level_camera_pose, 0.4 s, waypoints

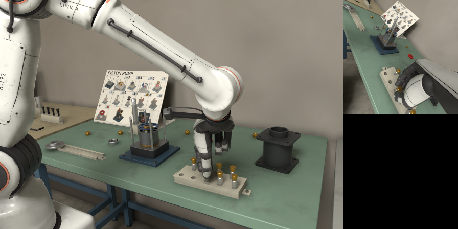R 78 369 696, 0 100 0, 3 0 100, 15, tips 21 47 176, 33 84 178, 9 85 178, -14 57 93, -31 55 85. Base. Camera 432, -2 28 96, 100 5 0
R519592424500600500503500600015t500500500i500500500m500500500r500500500l500500500 B500500500

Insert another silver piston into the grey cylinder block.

R519592424501600500502500600006t500501500i500490499m500498500r500500499
